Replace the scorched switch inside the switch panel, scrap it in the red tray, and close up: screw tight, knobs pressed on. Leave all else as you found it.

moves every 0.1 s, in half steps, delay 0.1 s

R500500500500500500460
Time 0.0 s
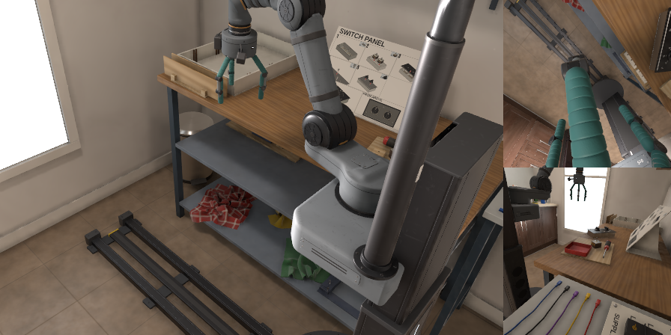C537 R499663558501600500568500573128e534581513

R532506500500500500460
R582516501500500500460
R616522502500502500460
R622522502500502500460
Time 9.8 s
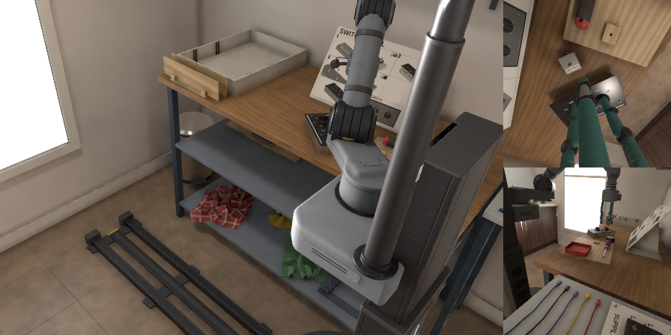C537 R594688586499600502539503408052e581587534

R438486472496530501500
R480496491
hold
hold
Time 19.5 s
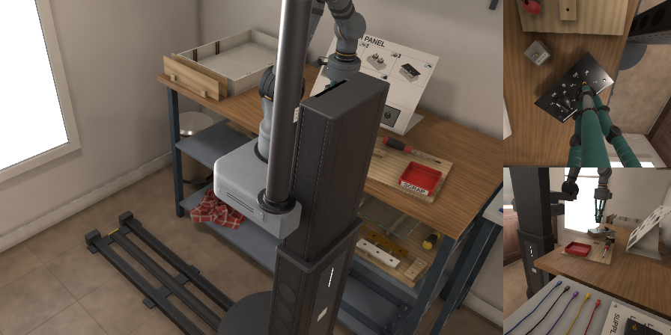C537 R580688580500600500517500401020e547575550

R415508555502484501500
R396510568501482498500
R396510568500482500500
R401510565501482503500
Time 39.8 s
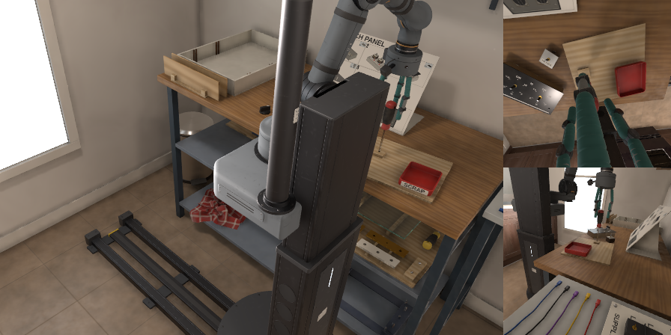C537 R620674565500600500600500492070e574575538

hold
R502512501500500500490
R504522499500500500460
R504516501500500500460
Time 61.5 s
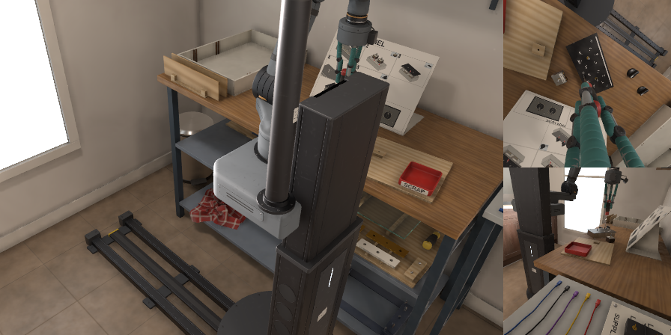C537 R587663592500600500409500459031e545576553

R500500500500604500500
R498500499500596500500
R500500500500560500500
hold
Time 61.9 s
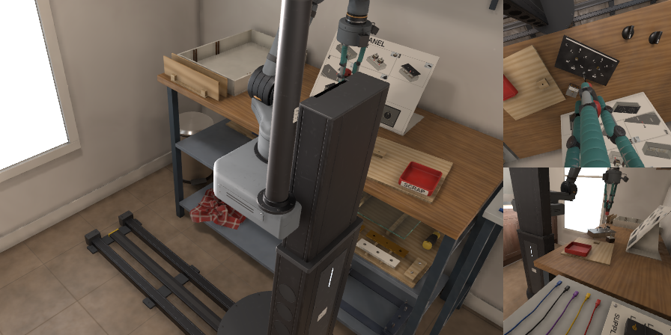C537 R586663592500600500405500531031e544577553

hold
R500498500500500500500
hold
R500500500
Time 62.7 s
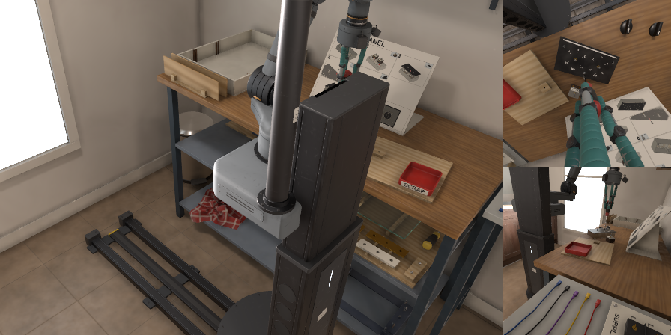C537 R587665592500600500406500534031e545578554

R500512500500456500500
R500502500500416500500
R500500500501400498500
R500500500501398498500
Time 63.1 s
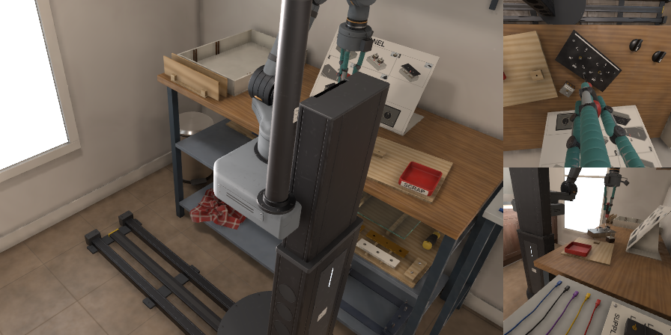C537 R587668592500600500400500492031e546578554

R500498500500396500500
R500498500500396500500
R502500501500398500500
R500500500500398500500
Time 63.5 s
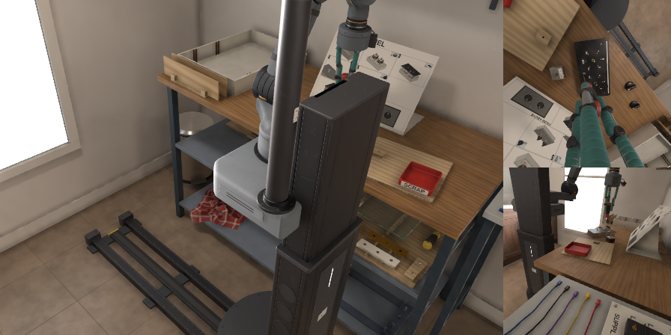C537 R587667592500600500444500417031e546577553

R500500500500396500500
R500500500500396500500e513492492
R500498500500396500500
R500498500500396500500
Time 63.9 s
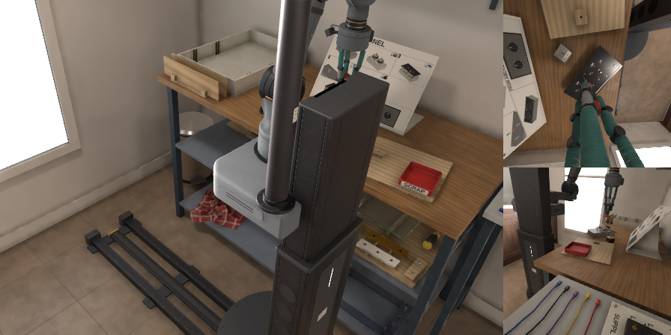C537 R587668592501600500510500401031e548576552

R498500499500396500500
R500500500500396500500
R500500500500398500500
R500500500500398500500
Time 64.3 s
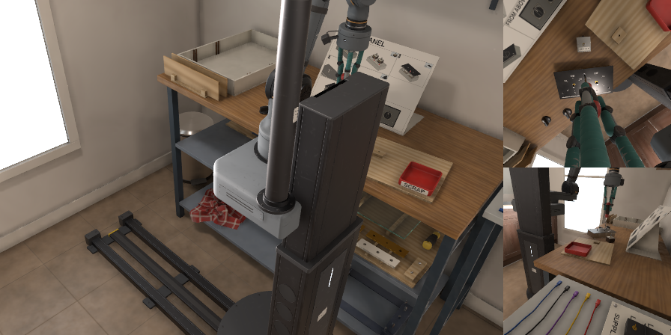C537 R587668592500600500584500446031e550575550

R500498500500396500500
R500498500498396499500
R500500500498396499500
R500500500500396500500
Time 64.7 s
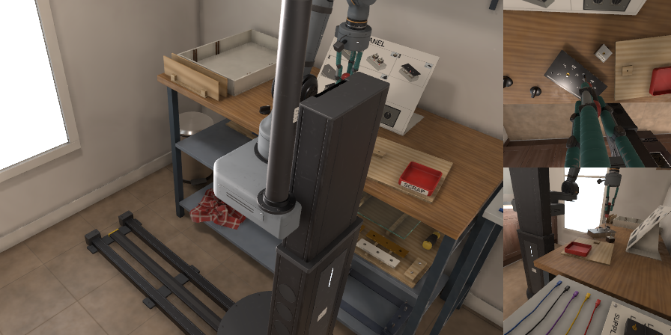C537 R587667592500600500599500513031e552574549

R500500500500396500500
R500500500500396500500
R500500500500398500500
R500496500500404500500
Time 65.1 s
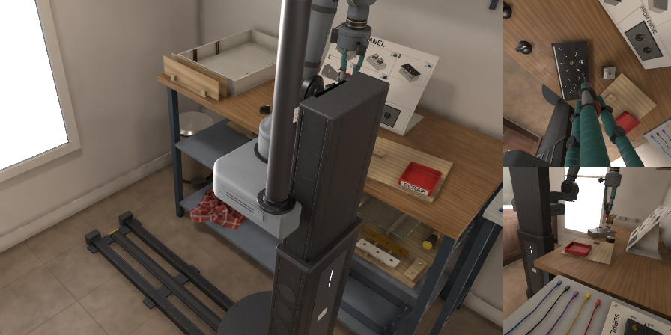C537 R587667592500600500559500581031e554574548

R500482500500440500500
R500470500500488500500
R500478500500542500500
R499492502500584500500
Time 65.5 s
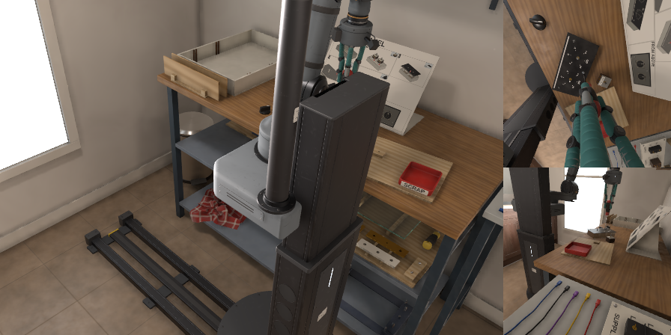C537 R587663592500600500533500594031e555573546

R499500502499602502500
R500500500500604500500
R501500498500602500500
R501500498500602500500
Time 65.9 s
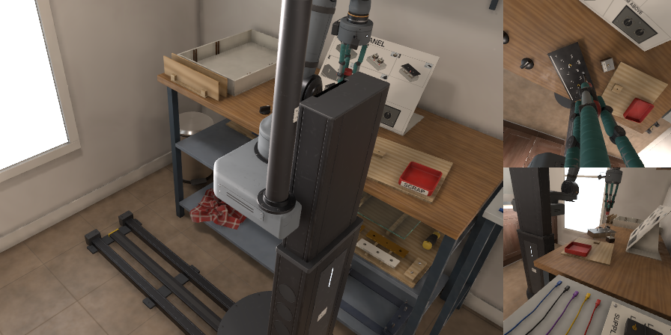C537 R587663592500600500589500545031e553574548

R500500500500602500500
R499500502500602500500
R500500500500604500500
R500500500500604500500
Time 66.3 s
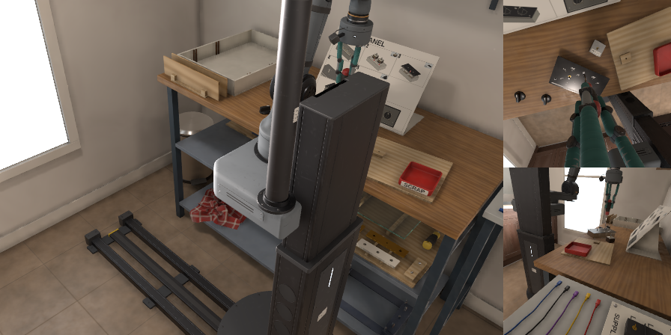C537 R587663592500600500595500468031e551574549

R500500500500602500500
R500498500500602500500
R501498498501604498500
R501500498501604498500
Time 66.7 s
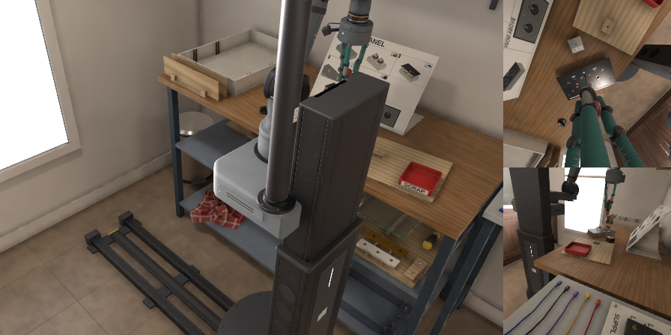C537 R587663592500600500534500406031e548575551

R498500499500604500500
R500500500500604500500
R502500501500604500500
R500500500500602500500
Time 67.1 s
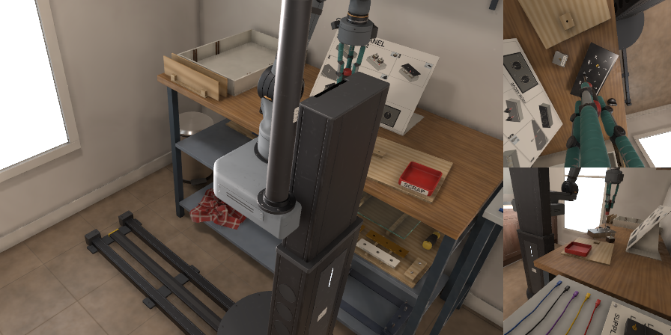C537 R587663592500600500465500406031e547576552

R500498500500602500500
R498498499500604500500
R498500499502604501500
R500500500500604500500
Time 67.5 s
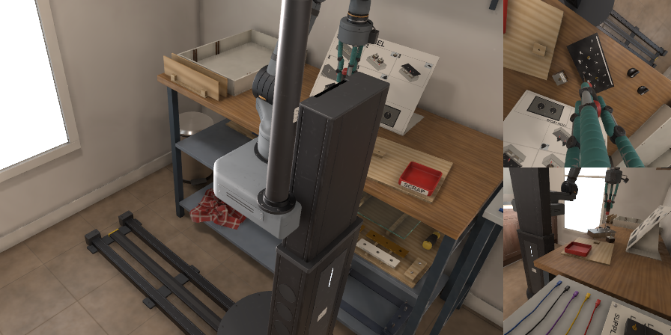C537 R587663592500600500409500459031e546577553

R500500500500604500500
R500500500500596500500
R500500500500560500500
hold
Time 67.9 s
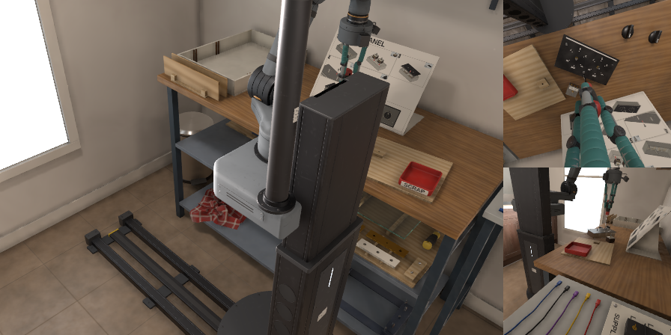C537 R587663592500600500405500531031e545578554

R500500500500502500500
hold
hold
R500504500500500500500
R500512500
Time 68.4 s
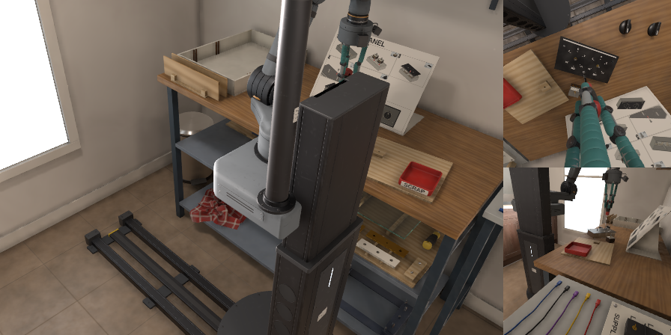C537 R587663592500600500406500534031e545578554

R500520500
R500520500500494500500
R500512500500456500500
R500504500500416500500
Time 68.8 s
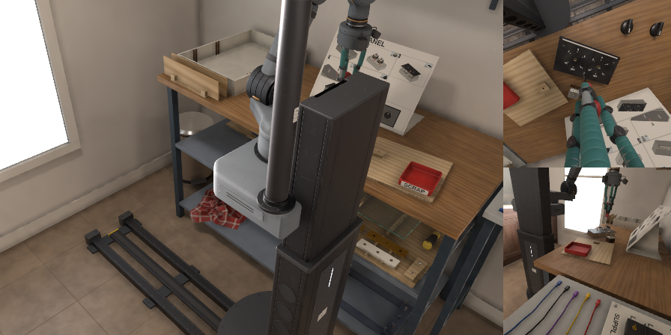C537 R587667592500600500405500533031e545578554

R500500500501400498500
R500498500500398500500
R500498500500396500500
R500500500500396500500
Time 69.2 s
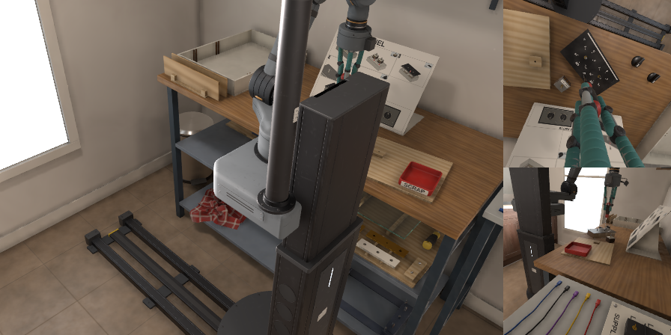C537 R587667592500600500411500454031e546577554

R500500500500398500500
R500498500500398500500
R500500500500396500500
R500500500500396500500
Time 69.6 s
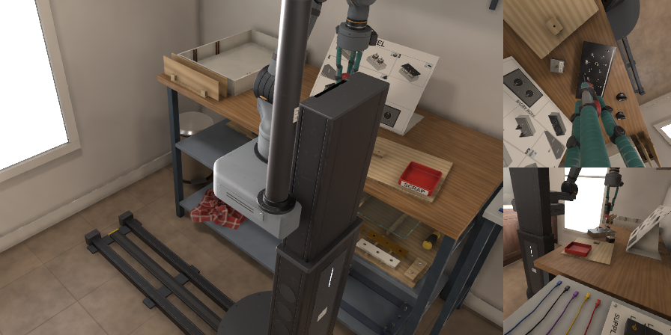C537 R587667592500600500461500408031e547577553

R500500500500396500500
R500498500500396500500
R500500500500396500500
R500500500500396500500
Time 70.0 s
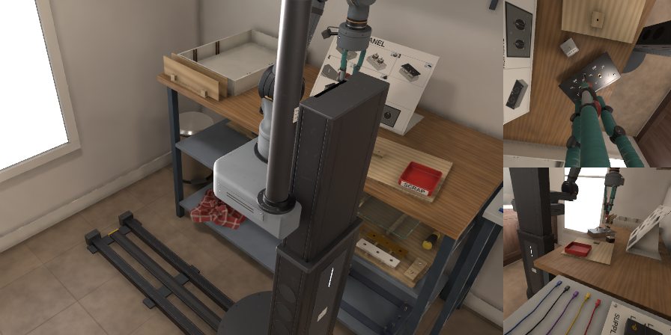C537 R587667592500600500540500408031e548576552

R500500500500398500500e514496490
R500500500500398500500
R500498500500396500500
R500498500500396500500
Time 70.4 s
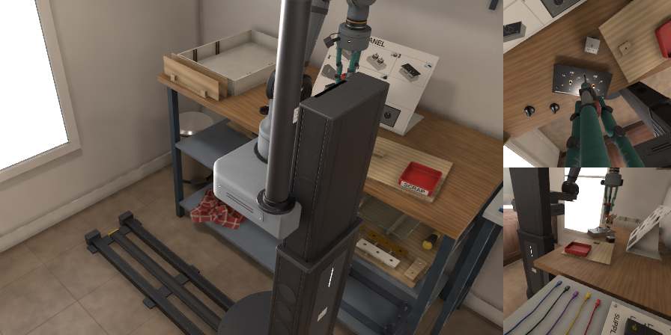C537 R587668592500600500593500464031e550575551

R500500500500396500500
R500500500500396500500
R500500500500398500500
R500500500500398500500
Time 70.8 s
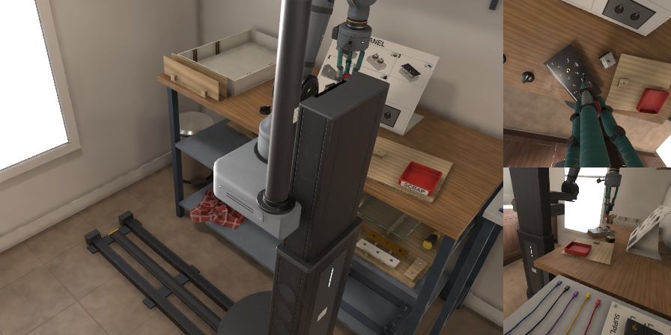C537 R587667592500600500591500542031e553574549

R500500500500396500500
R500496500501402498500
R500482500501440498500
R500470500500488500500
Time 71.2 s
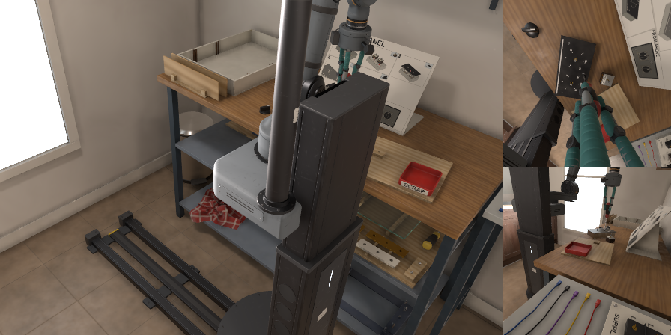C537 R587667592500600500535500594031e555574547

R500478500499542502500
R500492500499584502500
R500500500500602500500
R500500500500602500500
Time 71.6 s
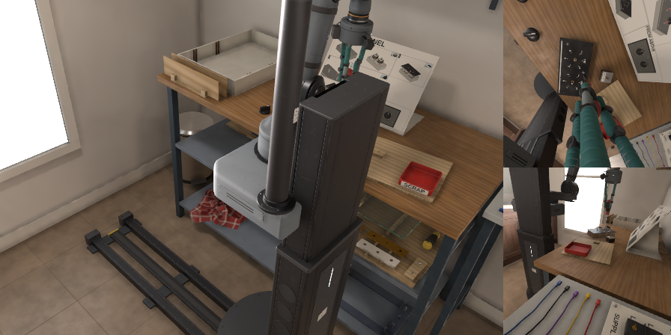C537 R587663592499600500565500576031e553574547

R500500500500602500500
R500500500500604500500
R500500500500604500500
R500500500500602500500
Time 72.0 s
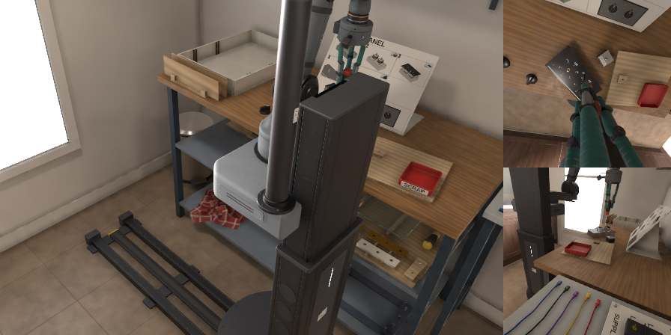C537 R587663592500600500600500507031e551574549

R500500500500602500500
R500498500500604500500
R500498500500604500500
R499500497500604500500
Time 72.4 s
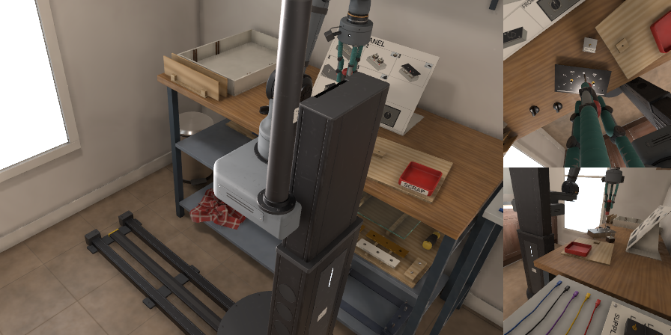C537 R587663592500600500581500441031e549575550

R501500498500604500500
R500500500500602500500
R500500500500604500500
R500500500501604498500
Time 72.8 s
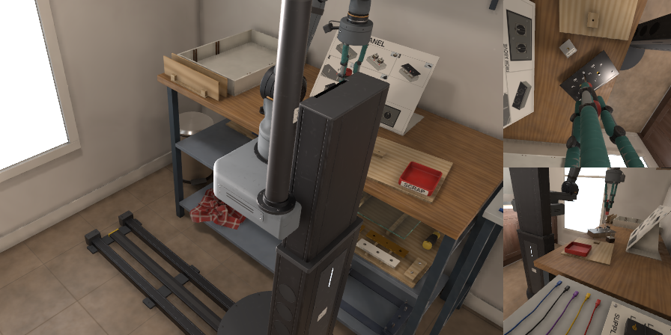C537 R587663592500600500505500400031e547576552

R500500500500604500500
R500498500500604500500
R500498500500602500500
R500500500500602500500
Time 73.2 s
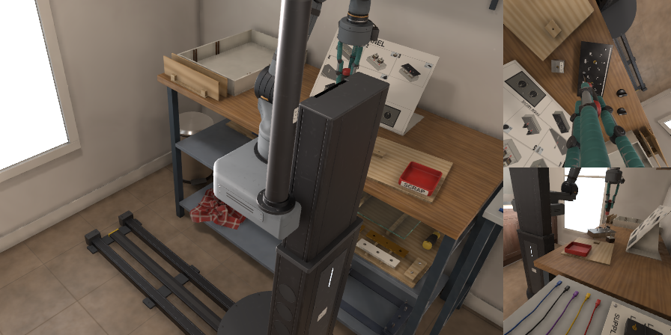C537 R587663592500600500439500421031e546576553

R500500500500604500500
R500500500500604500500
R500500500500604500500
R500500500500596500500
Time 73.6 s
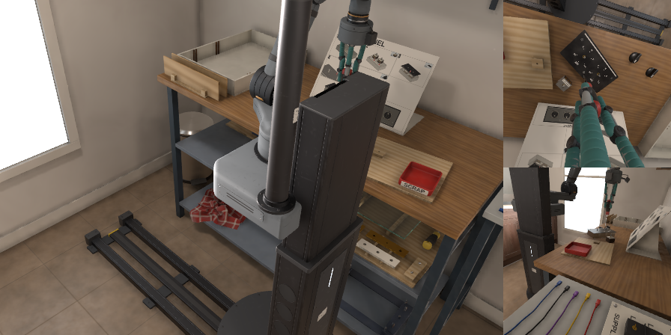C537 R587663592500600500401500488031e545578554

R500498500501560498500
hold
R500500500500502500500
hold
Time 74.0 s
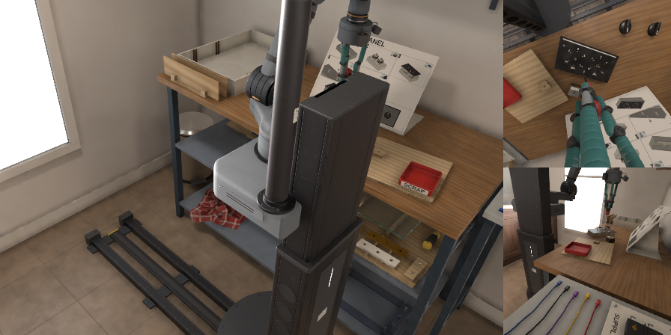C537 R587663592501600500406501534031e544578554

hold
R499506497
R499512497500502500500
R498518499
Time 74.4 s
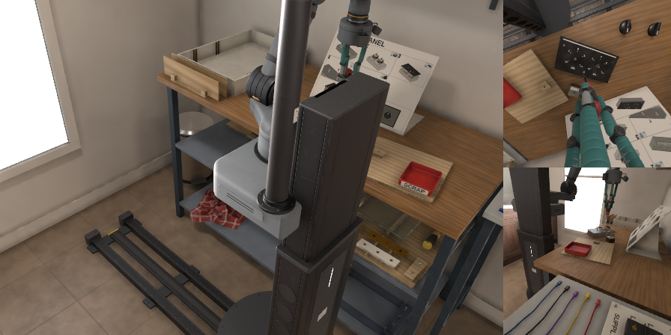C537 R587664592500600500406500534031e544578554

R499520502500492500500
R500514500500454500500
R500504500500416500500
R500498500500400500500
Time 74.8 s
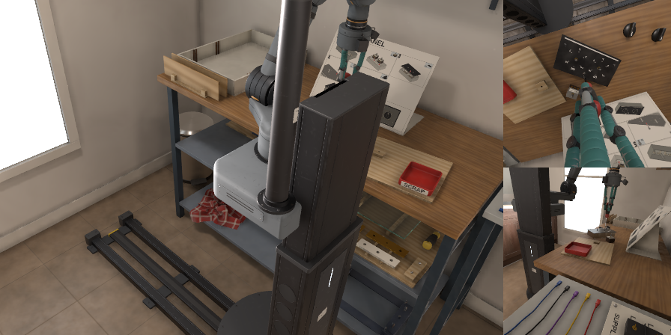C537 R587667592500600500402500520031e545579554

R500498500500398500500
R500500500500396500500
R500500500500396500500
R500500500500398500500
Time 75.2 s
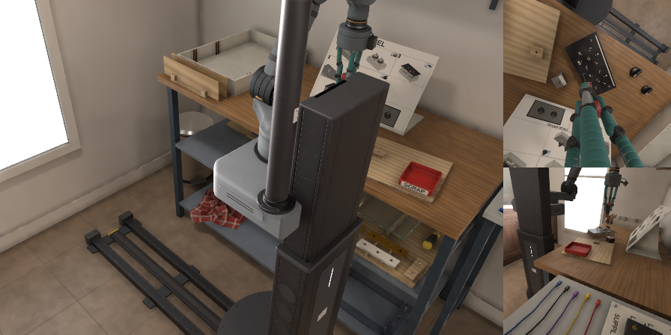C537 R587667592500600500416500445031e546578554

R500500500500398500500
R500498500500396500500
R500498500500396500500
R500500500500396500500
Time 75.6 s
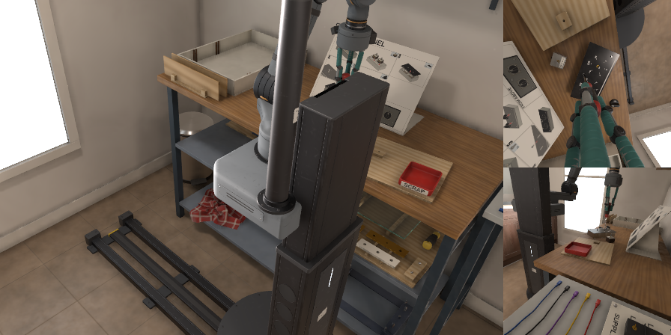C537 R587667592500600500480500402031e547577553

R500500500500396500500
R500500500500396500500
R500500500500396500500
R500500500500398500500
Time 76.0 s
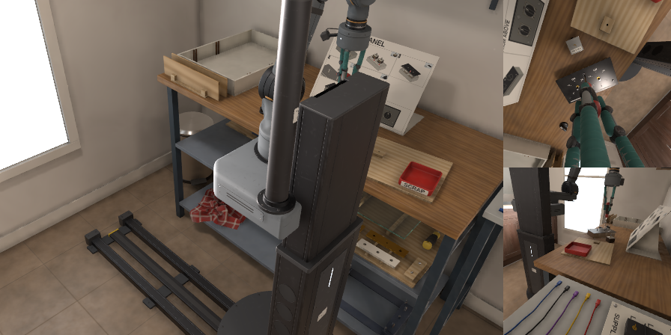C537 R587667592500600500557500418031e548576552

R500498500500398500500
R500498500500396500500
R500500500500396500500e516494491
R500500500498396499500
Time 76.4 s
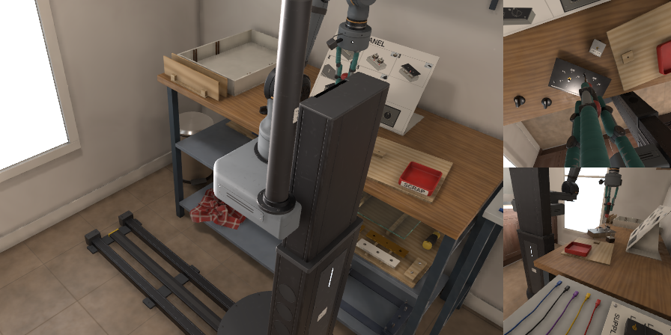C537 R587667592500600500600500493031e550574550

R500500500500396500500
R500500500500396500500
R500500500500398500500
R500498500500398500500
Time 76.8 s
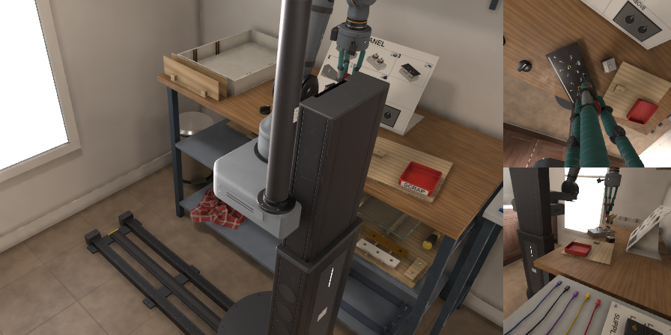C537 R587667592500600500580500559031e552574549

R500498500500404500500
R500500500500440500500
R500500500500480500500
hold
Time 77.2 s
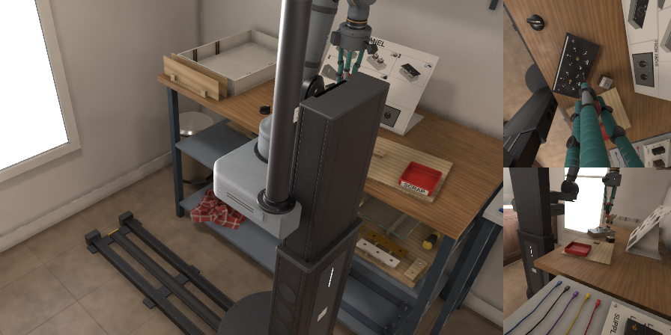C537 R587667592500600500528500596031e555574548

R500500500500500500500
hold
R500498500
R500488500
R500476500
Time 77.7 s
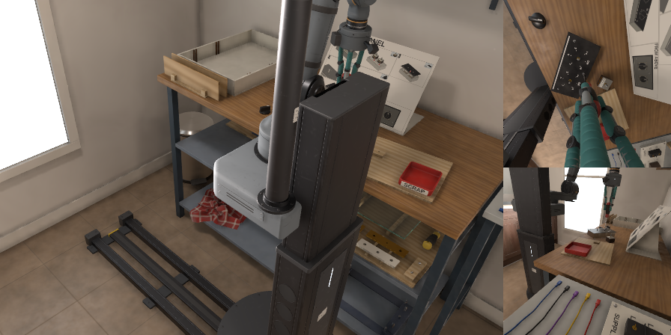C537 R587667592500600500527500596031e555574548

R501464498500502500500
R506458494500508500500
R524470479500536500500
R545486461500564500500
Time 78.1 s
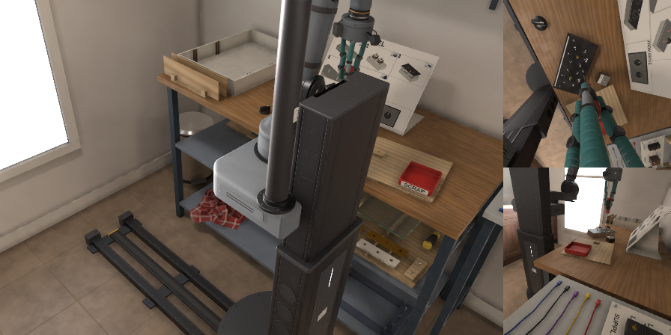C537 R588659591500600500533500594031e554573545

R557496452499580502500
R560498449499586502500
R560500449500588500500
R560502449499586497500
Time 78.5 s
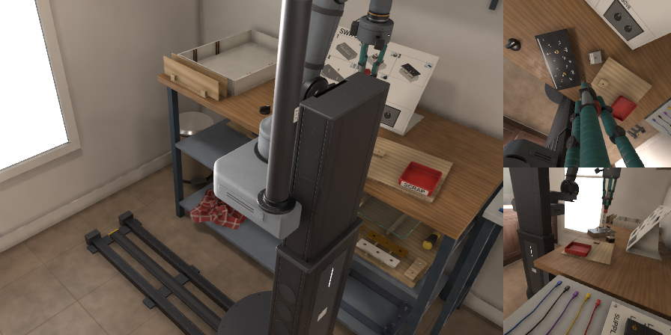C537 R601658581499600501582500557031e557573543

R559506453497578497500
R554512459493568496500
R546522471490552492500
R534532482487534489500
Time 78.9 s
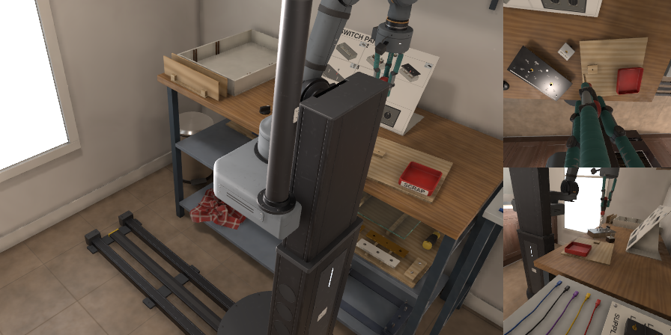C537 R613660571501600497600499504031e563574542

R518540491491516490500
R508540496496506494500
R503522499
R500506500
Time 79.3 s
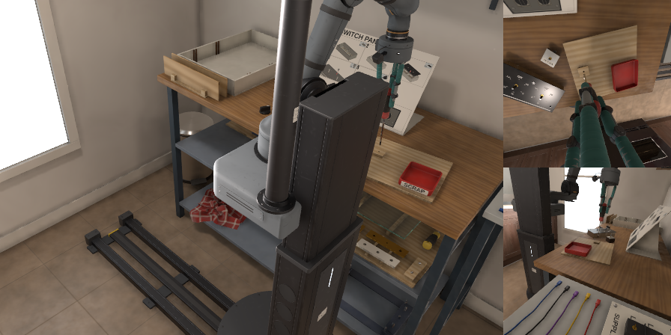C537 R617669569506599491599493492031e566576546

hold
hold
R498504499
R499510497
R499512497
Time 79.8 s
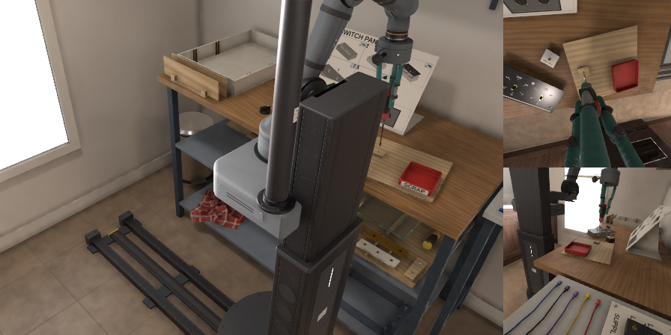C537 R617669569506599491599493492031e566576546

R498510499
R500510500
R500512500
R500512500
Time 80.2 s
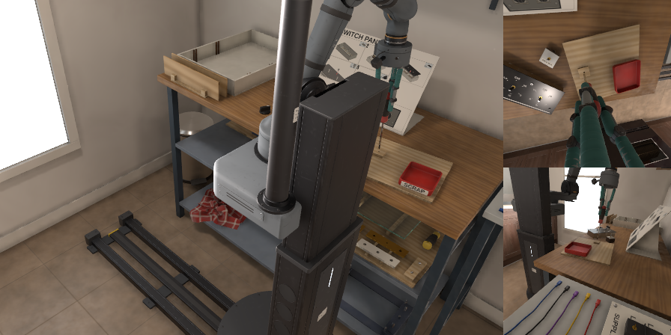C537 R617672569506599491599493492031e567576546

R500512500
R501510498
R502508494
R508508490505500504500
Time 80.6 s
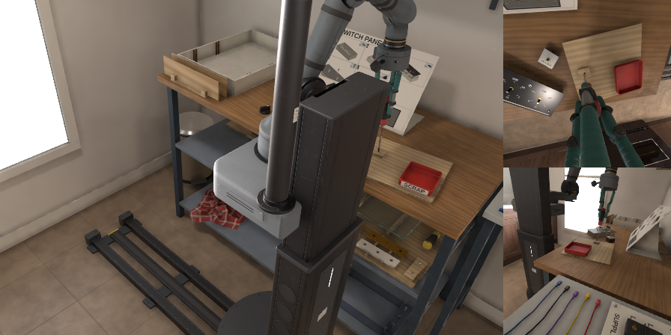C537 R617674569506599491599494492031e567577547

R513508486508500507500
R516510484509500510500
R514512484510500508500
R508512490
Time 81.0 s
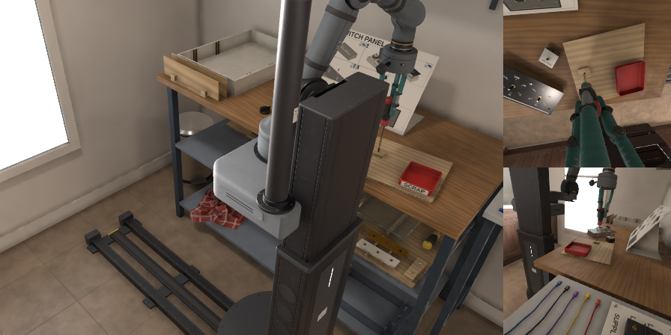C537 R619674566501600497600499492031e571577544

hold
hold
hold
R497500508495500496500
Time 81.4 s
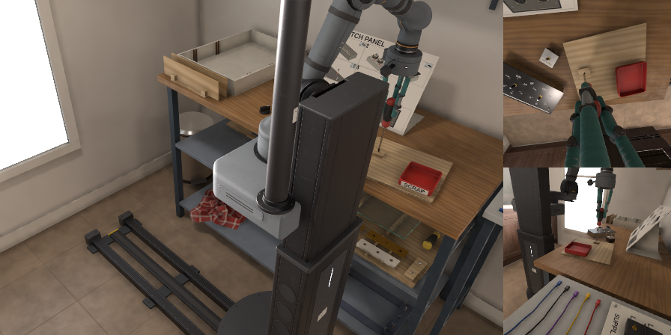C537 R619674565499600500600501492031e572576542

R491490514490500492500
R485478520487500489500
R483472518489500490500
R491482507
